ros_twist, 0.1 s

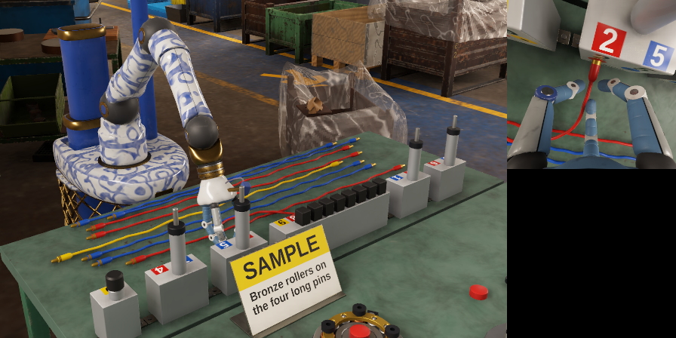R 669 -42 58, 36 0 -93, -23 -97 -9, 28, tips 0 -20 147, 17 10 146, -24 13 148. Base. Camera 1664 -714 764, -73 55 -40, 60 80 -1

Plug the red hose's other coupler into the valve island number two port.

twist: {linear: {x: -0.027, y: 0.000, z: 0.133}, angular: {x: 0.00, y: 0.00, z: 0.00}}
gripper: {position: 0.023}
thumb: {thumb_x: 0.000, thumb_y: 0.000, thumb_z: 0.000}
index: {index_x: 0.000, index_y: 0.000, index_z: 0.000}
middle: {middle_x: 0.008, middle_y: -0.010, middle_z: 0.000}
cmd_vel: {linear: {x: 0.000, y: 0.000}, angular: {z: 0.00}}
